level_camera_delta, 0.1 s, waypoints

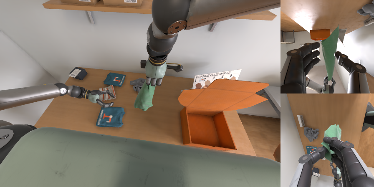R 63 350 299, 4 98 20, -12 20 -97, 0, tips 0 -4 144, 23 -1 145, 0 10 149, -23 -1 145. L -200 581 317, 92 38 -6, 12 -14 98, 37, tips 0 28 145, 23 -27 147, 0 -27 147, -23 -27 147. Base. Head 7 57. Camera 1631, 0 84 54, 100 0 0

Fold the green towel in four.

R501500500t500508496i500500500m500488495r500500500 L498500499501501500511t500506500i500494500m500494500r500494500 B500500500 E500500
